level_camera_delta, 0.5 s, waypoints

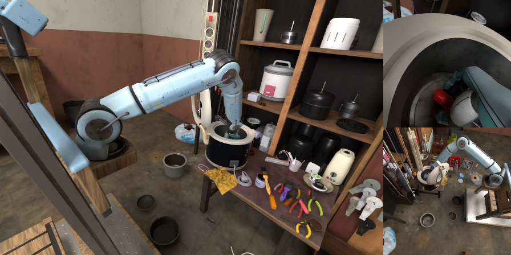R 252 609 964, -22 97 0, 56 13 82, 44, tips 15 17 124, 21 77 125, 4 76 125, -12 76 122, -28 79 109. Camera 1078, 3 46 89, 100 -7 0

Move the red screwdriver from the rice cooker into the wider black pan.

R499502500500500500490t500505500i500494500m500495500r500493500l500493500
